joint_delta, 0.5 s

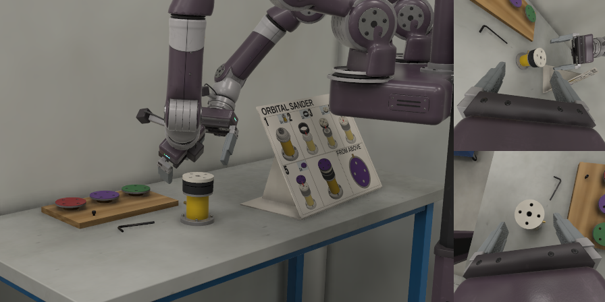R joints -14 42 72 28 57 46 58, 477 56 1014, -3 61 -79, 100 4 0, 94. L joints 37 65 5 108 82 54 54, 433 247 1048, 41 -69 -59, -30 -71 63, 94. Torso joints 935. Base. Camera -369 1635 1423, 44 -87 -22, -89 -45 3

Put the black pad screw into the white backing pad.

R496510490497496500509500 L502507496491492502510500 B525537500
